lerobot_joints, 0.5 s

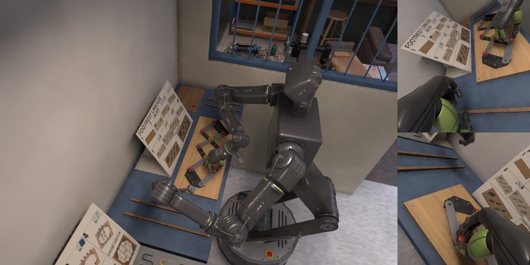R joints 79 4 -101 121 38 -93 101, 325 92 838, 0 0 -100, 95 30 0, 8, tips 14 34 124, 25 56 125, 6 59 125, -10 43 56, -22 42 51. L joints 43 46 -12 85 -97 101 129, 489 340 920, 0 0 -100, -38 93 0, 18, tips 17 -24 106, 17 -70 108, 6 -43 74, -10 -40 66, -21 -39 60. Torso joints 366. Base. Camera 270 936 1950, 12 -69 -71, -98 -21 4
{"right_j1.pos": 78.7, "right_j2.pos": 4.0, "right_j3.pos": -100.5, "right_j4.pos": 120.9, "right_j5.pos": 38.1, "right_j6.pos": -93.4, "right_j7.pos": 101.2, "right_grip.pos": 8, "right_thumb_x.pos": 14.1, "right_thumb_y.pos": 34.1, "right_thumb_z.pos": 124.1, "right_index_x.pos": 24.7, "right_index_y.pos": 55.6, "right_index_z.pos": 125.5, "right_middle_x.pos": 5.8, "right_middle_y.pos": 58.6, "right_middle_z.pos": 125.3, "right_ring_x.pos": -10.0, "right_ring_y.pos": 43.0, "right_ring_z.pos": 56.1, "right_little_x.pos": -21.9, "right_little_y.pos": 42.1, "right_little_z.pos": 50.9, "left_j1.pos": 43.2, "left_j2.pos": 46.5, "left_j3.pos": -11.5, "left_j4.pos": 84.8, "left_j5.pos": -97.0, "left_j6.pos": 100.6, "left_j7.pos": 129.2, "left_grip.pos": 18, "left_thumb_x.pos": 16.6, "left_thumb_y.pos": -24.1, "left_thumb_z.pos": 106.3, "left_index_x.pos": 16.8, "left_index_y.pos": -70.5, "left_index_z.pos": 107.6, "left_middle_x.pos": 6.4, "left_middle_y.pos": -43.1, "left_middle_z.pos": 73.9, "left_ring_x.pos": -9.9, "left_ring_y.pos": -40.0, "left_ring_z.pos": 65.9, "left_little_x.pos": -21.2, "left_little_y.pos": -38.8, "left_little_z.pos": 59.8, "t1.pos": 366.0, "forward.pos": 0.0, "left.pos": 0.0, "turn_left.pos": 0.0}

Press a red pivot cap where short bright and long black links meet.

{"right_j1.pos": 78.6, "right_j2.pos": 3.9, "right_j3.pos": -101.9, "right_j4.pos": 120.3, "right_j5.pos": 37.5, "right_j6.pos": -92.3, "right_j7.pos": 101.8, "right_grip.pos": 0, "right_thumb_x.pos": 16.2, "right_thumb_y.pos": 57.3, "right_thumb_z.pos": 115.5, "right_index_x.pos": 21.8, "right_index_y.pos": 45.0, "right_index_z.pos": 121.4, "right_middle_x.pos": 5.5, "right_middle_y.pos": 47.6, "right_middle_z.pos": 120.9, "right_ring_x.pos": -10.1, "right_ring_y.pos": 43.3, "right_ring_z.pos": 56.0, "right_little_x.pos": -21.4, "right_little_y.pos": 41.9, "right_little_z.pos": 51.3, "left_j1.pos": 43.2, "left_j2.pos": 46.4, "left_j3.pos": -11.6, "left_j4.pos": 84.6, "left_j5.pos": -97.1, "left_j6.pos": 100.5, "left_j7.pos": 129.1, "left_grip.pos": 19, "left_thumb_x.pos": 16.4, "left_thumb_y.pos": -23.3, "left_thumb_z.pos": 106.0, "left_index_x.pos": 16.7, "left_index_y.pos": -71.0, "left_index_z.pos": 107.7, "left_middle_x.pos": 6.4, "left_middle_y.pos": -43.1, "left_middle_z.pos": 74.0, "left_ring_x.pos": -10.0, "left_ring_y.pos": -40.4, "left_ring_z.pos": 65.4, "left_little_x.pos": -20.9, "left_little_y.pos": -38.7, "left_little_z.pos": 59.8, "t1.pos": 366.7, "forward.pos": 0.2, "left.pos": 0.1, "turn_left.pos": 0.0}
